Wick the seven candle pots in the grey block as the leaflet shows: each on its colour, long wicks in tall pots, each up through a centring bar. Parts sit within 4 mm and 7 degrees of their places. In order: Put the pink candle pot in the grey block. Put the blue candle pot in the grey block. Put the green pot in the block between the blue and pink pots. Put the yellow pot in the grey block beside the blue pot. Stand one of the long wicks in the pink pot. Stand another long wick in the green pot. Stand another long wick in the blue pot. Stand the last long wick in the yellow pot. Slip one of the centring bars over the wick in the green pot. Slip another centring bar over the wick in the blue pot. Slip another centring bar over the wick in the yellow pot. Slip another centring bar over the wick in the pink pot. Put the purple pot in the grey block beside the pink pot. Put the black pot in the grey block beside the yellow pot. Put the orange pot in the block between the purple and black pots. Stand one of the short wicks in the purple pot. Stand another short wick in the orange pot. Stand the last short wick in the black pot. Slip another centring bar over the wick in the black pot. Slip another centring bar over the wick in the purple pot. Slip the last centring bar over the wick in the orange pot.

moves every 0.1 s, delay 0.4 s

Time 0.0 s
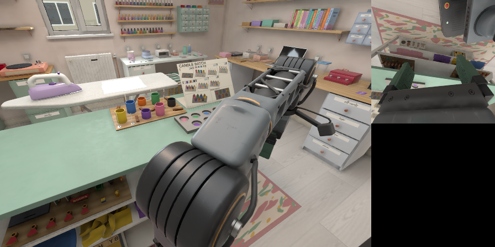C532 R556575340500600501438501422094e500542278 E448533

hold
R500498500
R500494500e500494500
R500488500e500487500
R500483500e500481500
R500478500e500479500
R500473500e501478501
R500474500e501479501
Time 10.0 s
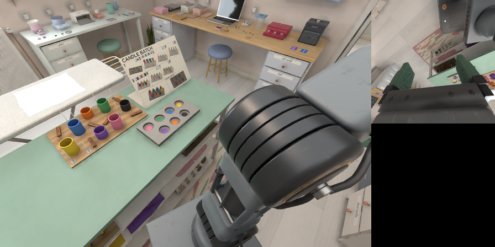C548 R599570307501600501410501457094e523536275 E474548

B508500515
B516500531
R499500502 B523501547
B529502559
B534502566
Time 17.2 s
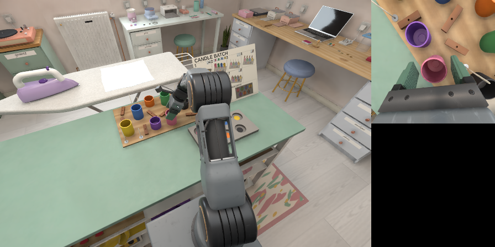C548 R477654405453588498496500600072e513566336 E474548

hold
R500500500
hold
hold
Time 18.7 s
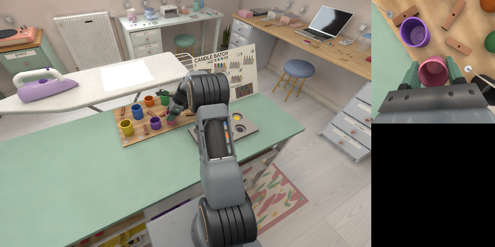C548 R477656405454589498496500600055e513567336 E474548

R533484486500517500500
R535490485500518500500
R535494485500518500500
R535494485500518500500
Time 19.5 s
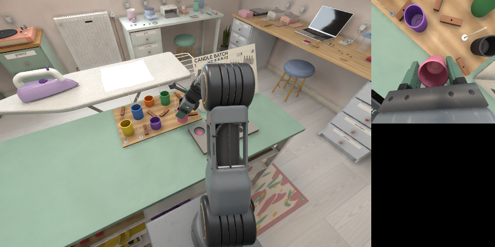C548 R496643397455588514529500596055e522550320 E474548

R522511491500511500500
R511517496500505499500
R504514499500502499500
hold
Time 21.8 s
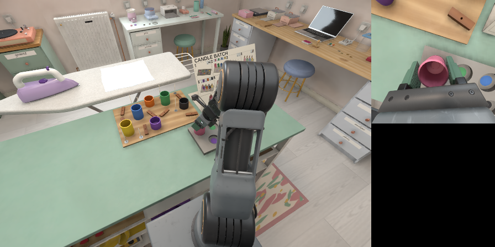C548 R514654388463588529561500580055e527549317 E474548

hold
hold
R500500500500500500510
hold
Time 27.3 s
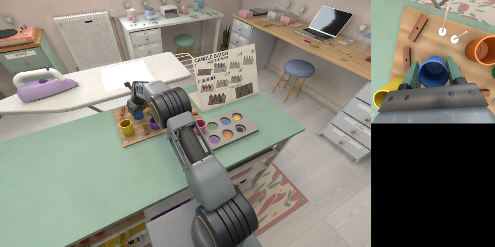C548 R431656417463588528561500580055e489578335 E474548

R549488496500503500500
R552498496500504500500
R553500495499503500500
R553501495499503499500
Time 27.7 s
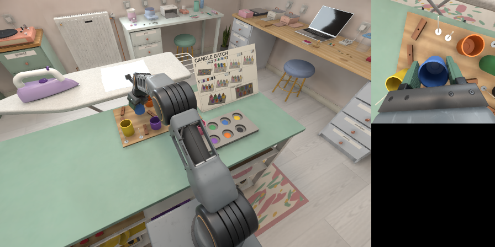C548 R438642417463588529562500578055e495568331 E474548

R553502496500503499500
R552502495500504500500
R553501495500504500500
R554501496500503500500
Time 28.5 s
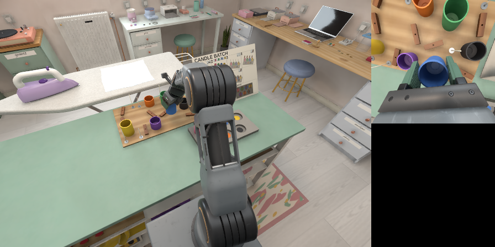C548 R487641412466588533570500572055e515554324 E474548

R552501496500503500500
R553501496500504500500
R553501495500504500500
R553502495500504500500
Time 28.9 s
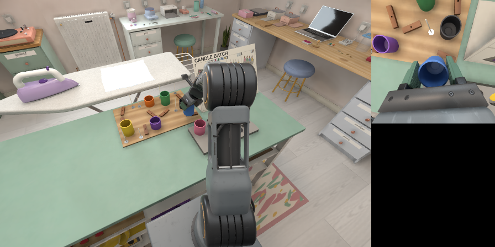C548 R507642411468588534573500568055e524552322 E474548

R552503496500503499500
R550507496500503499500
R544512496499503500500
R528517497
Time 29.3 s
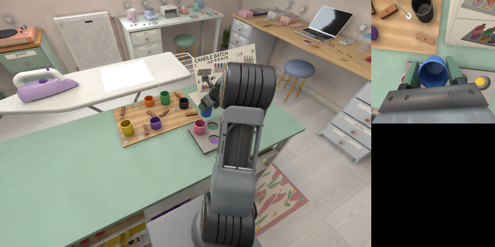C548 R530643409469588536577500564055e533552321 E474548

R512520499
R502514500
hold
hold
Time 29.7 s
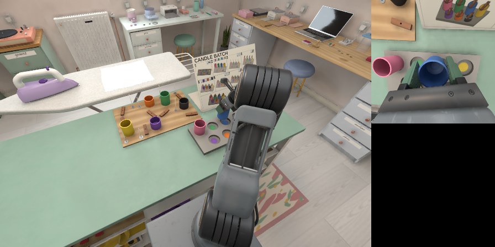C548 R550646407471588537579501561055e541556323 E474548

R500499500
hold
hold
hold
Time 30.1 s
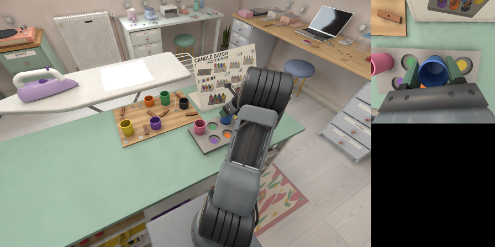C548 R551651407471588537579500561055e542557324 E474548

R500502500
R500504500
R500505500
R500505500
R500506500
R500507500
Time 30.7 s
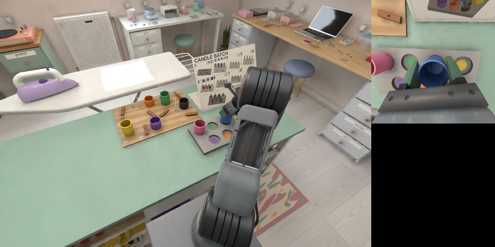C548 R551652407471588537579500561055e542557325 E474548

R500507500
R500506500
hold
hold
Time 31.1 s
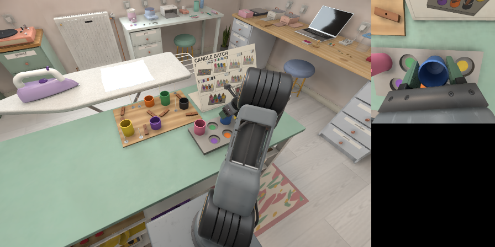C548 R551654407471588537579500561055e542559326 E474548

hold
R500500500500500500510
hold
hold
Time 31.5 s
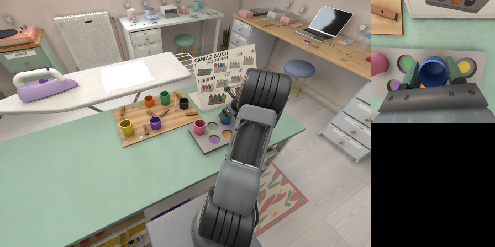C548 R551656407471588537579500561055e543559327 E474548

hold
hold
hold
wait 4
R500490500
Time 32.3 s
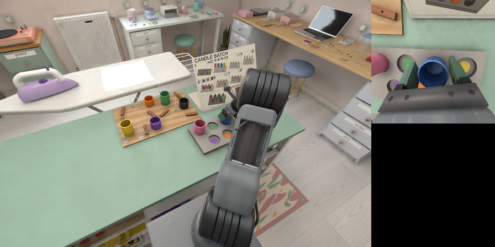C548 R551656407471588537579500561065e543559327 E474548

R499479500501500500507
R493467503
R484463508
R471471515
R459485520501500501500
R453495522
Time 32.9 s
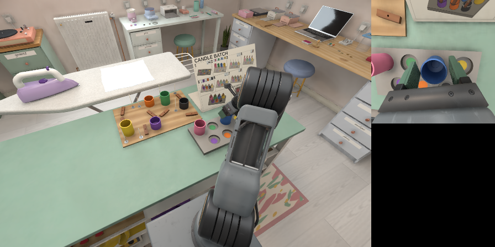C548 R550648407471588538579500561065e541556323 E474548

R452497522502500501500
R453498522502500501500
R454498523
R453498523502500501500
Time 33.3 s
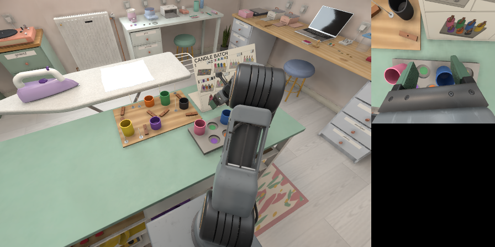C548 R534640415471588538579500561072e534554324 E474548

R453498522502500502500
R453498522
R453498523502499501500
R453498523502499501500
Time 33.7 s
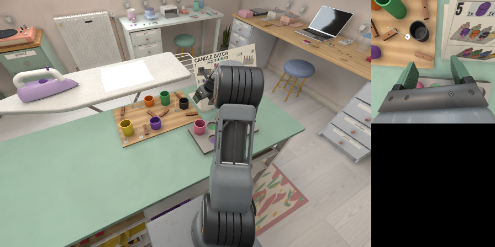C548 R511639426469586541579500561072e526558329 E474548

R453498522502500502500
R453498522
R453499522502500501500
R456505521502500501500
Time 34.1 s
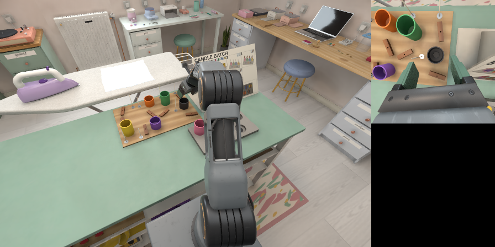C548 R494638434468585542579500561072e517565335 E474548

R461511519502500501500
R475517513
R489519506
R498513502
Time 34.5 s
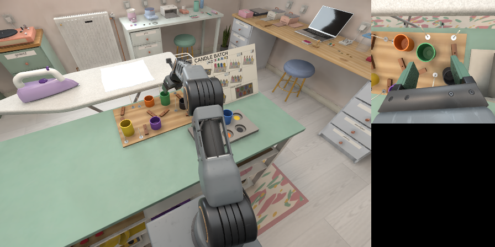C548 R474638444466584543579500561072e508577342 E474548

hold
hold
R501500500
hold
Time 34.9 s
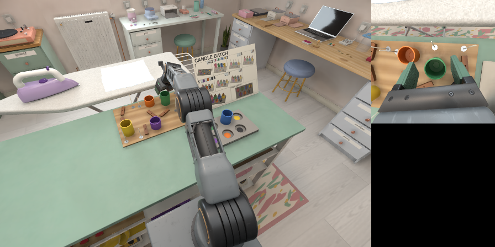C548 R466645447466583544579500561072e505585345 E474548

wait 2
R500511499
R499521499
R499526500
R500522500
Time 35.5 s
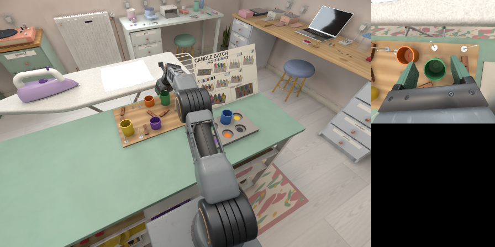C548 R467645447466583544579500561072e505585345 E474548

R501513500
hold
R500500500
R500500500500500500474
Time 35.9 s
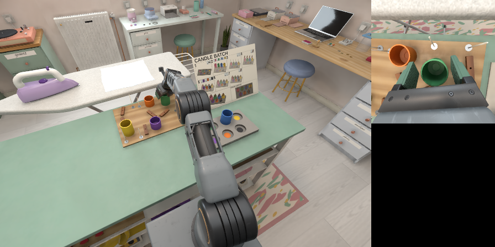C548 R466654447466583544579500561072e504589347 E474548

hold
hold
hold
hold
hold
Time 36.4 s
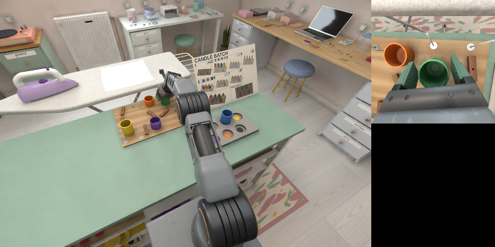C548 R467656447466583544579500561068e504590347 E474548

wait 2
R500487500
R500472500
R500457500
R501450499
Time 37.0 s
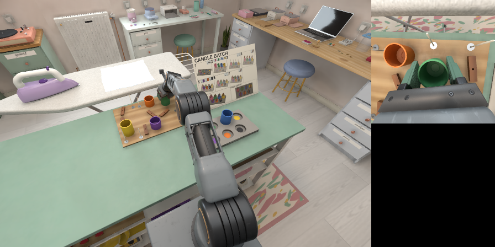C548 R467656447466583544579500561055e504590347 E474548

R508449495
R517454488
R529471479
R539489472500501500500
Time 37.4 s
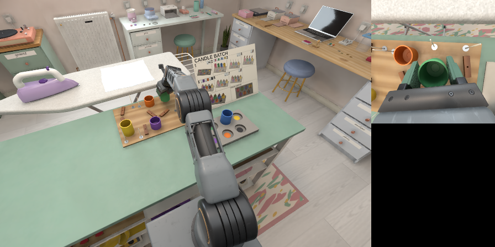C548 R467643447466583544579500561055e505583344 E474548

R544503468
R544508467499501500500
R544511468499501500500
R544511468
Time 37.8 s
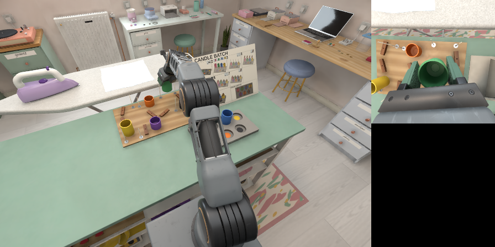C548 R476627440466583545579500561055e511566336 E474548

R543511468500501500500
R544510468
R544510468499501499500
R545511468499502500500
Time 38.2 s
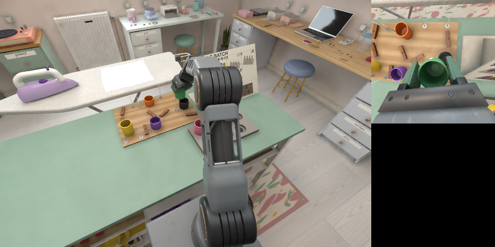C548 R497631425466583545580500560055e519555325 E474548

R544511468
R543513470
R537521474
R529530479499501500500
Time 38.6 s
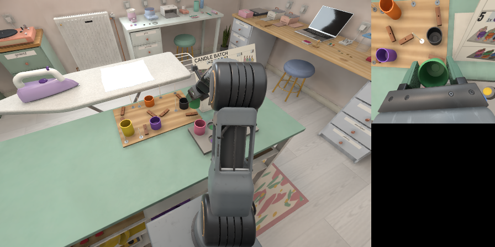C548 R513634413467583546581500558055e526549317 E474548

R517532488
R507527495
R501515498500500499500
R500505499
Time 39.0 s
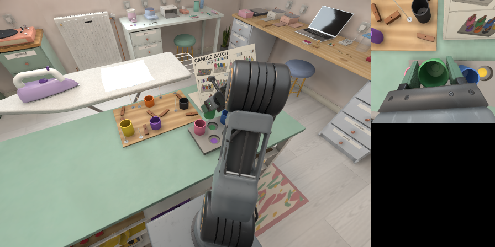C548 R530642401467583546582500557055e533548314 E474548

hold
hold
hold
hold
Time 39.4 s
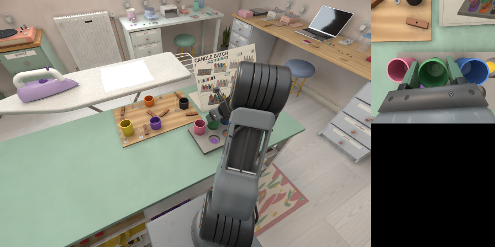C548 R533651398468583546582500557055e534550317 E474548

hold
R500502500
R499504500
R499505500
R500505500
R500505500
R500506500
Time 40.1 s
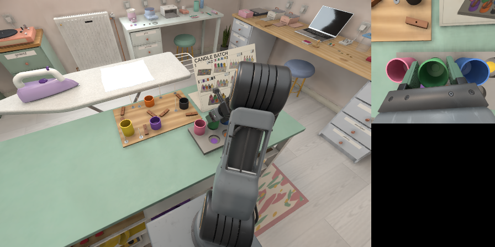C548 R533652398468583546582500557055e534550318 E474548

R500507500
R500506500
R500503500
hold
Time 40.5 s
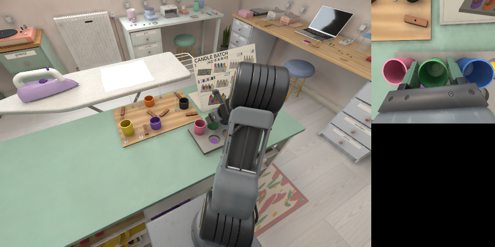C548 R533654398468583546582500557055e535551319 E474548

hold
R500500500500500500510
hold
hold
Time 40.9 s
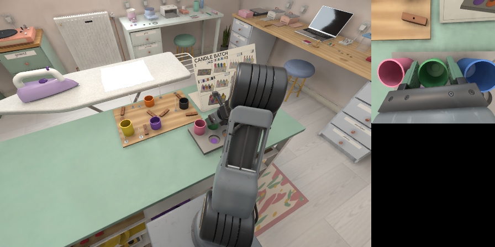C548 R533656398468583546582500557055e535552320 E474548

hold
hold
hold
hold
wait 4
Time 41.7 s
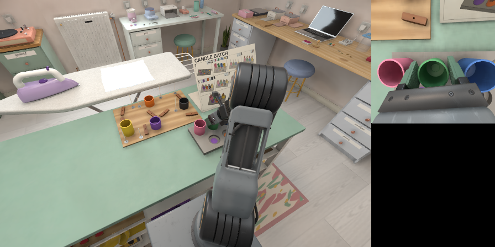C548 R533656398468583546582500557065e535552320 E474548

hold
R500488500
R500475500500500500507
R496461500500498500500
R490454499500496500500
R474459497499489500500
R458471495499482499500
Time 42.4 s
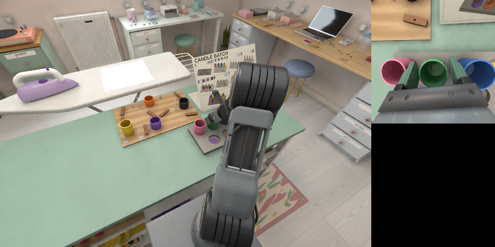C548 R533651398468583546582500557065e534550317 E474548

R448487495499478499500
R444497494499476499500
R443503493499475499500
R443504493499475500500
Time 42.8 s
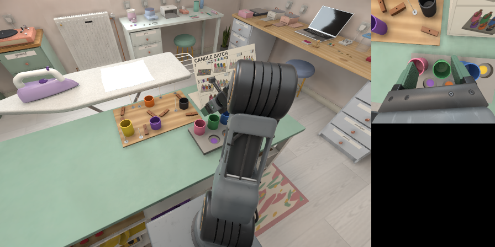C548 R522634397463584540573500569072e529544309 E474548

R443504493499475500500
R443504493499474499500
R444504492500475499500
R444504493500475499500
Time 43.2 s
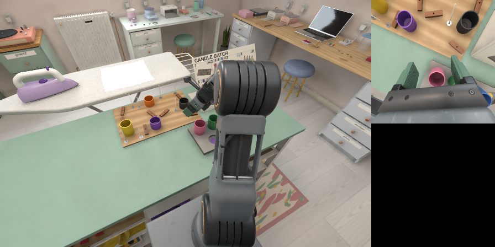C548 R498634394453585523544500590072e523546312 E474548

R445503493500475499500
R445504493500475499500
R445504493500476499500
R444504493500475499500
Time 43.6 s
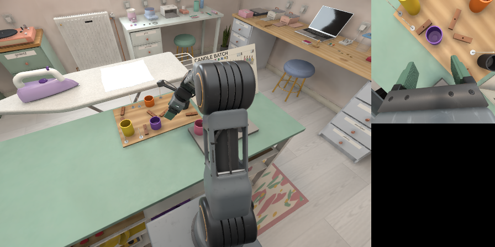C548 R474636391449586504508500600072e514550318 E474548

R445504493500475499500
R446504493500476500500
R447505494500476500500
R451509494501478499500
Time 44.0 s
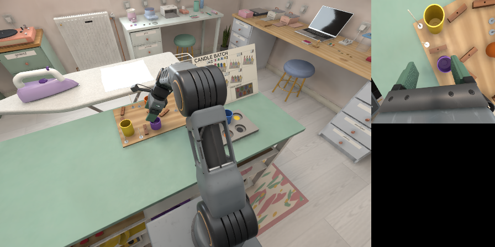C548 R447637388455588484466500594072e503558325 E474548

R466516496501485500500
R483519498501492501500
R495513500
R499505500500500500500
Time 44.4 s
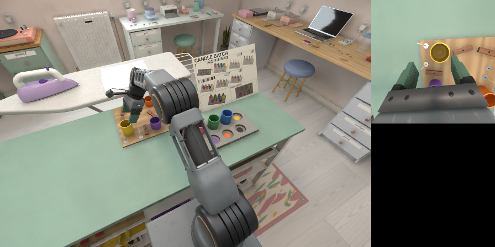C548 R428640385463588471439501579072e489572331 E474548

hold
hold
hold
hold
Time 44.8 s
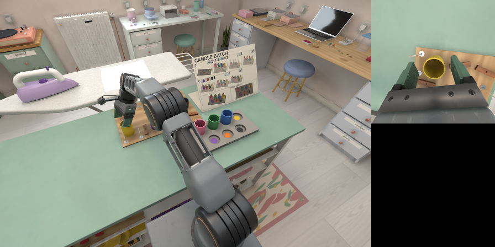C548 R423645385465588469434500575072e485577333 E474548

R503505501
R505512501
R504518501
R501519500
R500517499
R499514499
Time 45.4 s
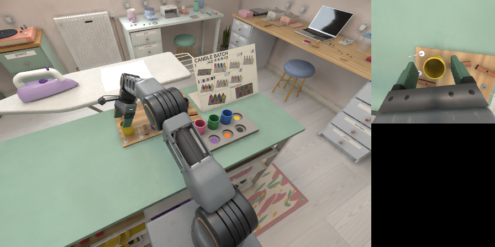C548 R424647385465588469434500575072e486578333 E474548

R499508500
R500503500
R501500500
R501499501500500500474
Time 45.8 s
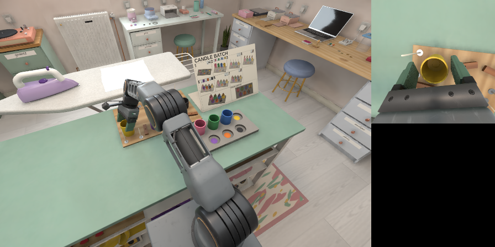C548 R424654385465588469434500575072e485581334 E474548

R500499501
R500500500
hold
hold
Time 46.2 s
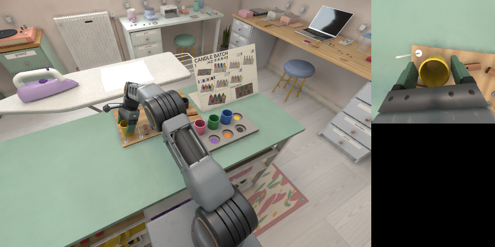C548 R424656385465588469434500575072e485581335 E474548

hold
hold
hold
R500487500
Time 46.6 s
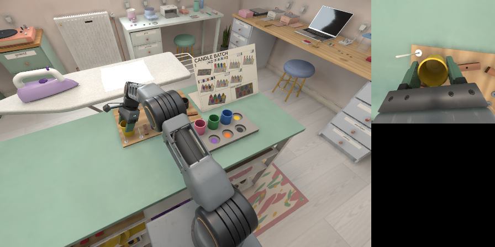C548 R424656385465588469434500575055e485581335 E474548

R503474501
R512462503500502500500
R523460505500504500500
R537468507500506500500
R547481509500507500500
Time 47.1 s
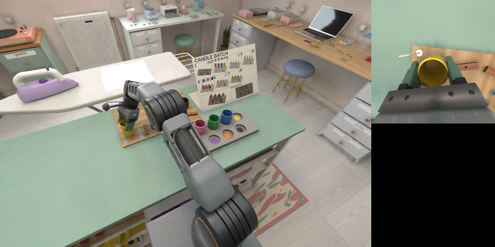C548 R425649385465588469434500575055e486578334 E474548

R552491510499508500500
R553495511499508500500
R553497511500508500500
R553498510500508500500
